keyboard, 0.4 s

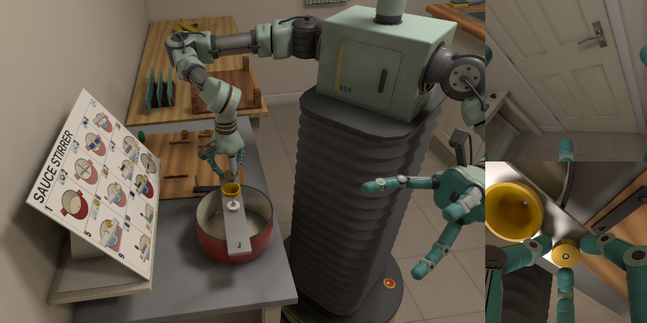R -62 662 791, -1 100 0, -32 0 95, 33, tips 0 -24 147, 21 12 147, -22 12 146. L 228 394 345, -88 7 -47, -47 -7 88, 142, tips 0 82 147, 71 -41 147, -71 -41 147. Base. Camera 788, -2 62 79, 100 3 0

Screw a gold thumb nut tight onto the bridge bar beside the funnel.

R> r1 q48 x1
